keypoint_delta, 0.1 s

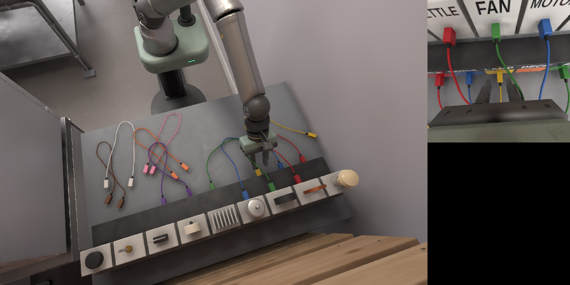R 158 729 209, 16 85 -50, -95 0 -31, 32. Camera 804, 0 93 37, 100 0 0

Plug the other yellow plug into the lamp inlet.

R502463509512498509516498499
